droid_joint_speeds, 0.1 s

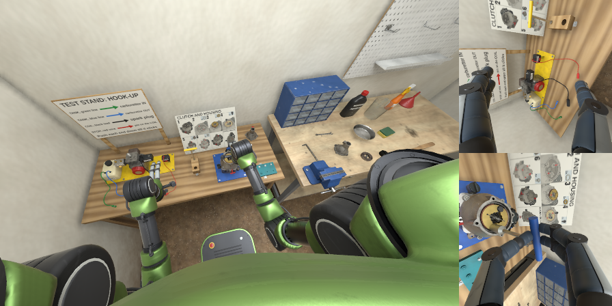R joints -13 -1 111 -2 -96 9, 574 -128 1102, 81 5 -59, 59 4 81, 7, tips 0 -12 144, 12 12 146, -12 13 146. L joints 4 -18 136 0 -108 0, 446 247 1147, 76 5 -64, -64 -4 -77, 126, tips 0 75 145, 12 -74 147, -12 -74 147. Torso joints 842. Base. Head -12 58. Camera 98 -14 1834, 52 -11 -85, -21 -98 0

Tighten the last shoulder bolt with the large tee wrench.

[-0.45, 0.59, -0.71, -0.45, -0.32, 2.37, 1.00, 0.000, 0.000, 0.000, 0.000, 0.000, 0.000, 0.000, 0.000, 0.000, 0.00, 0.00, 0.01, 0.00, 0.00, 0.00, 0.00, 0.000, 0.000, 0.000, 0.000, 0.000, 0.000, 0.000, 0.000, 0.000, 0.000, 0.000, 0.000, 0.00, 0.00, 0.00]
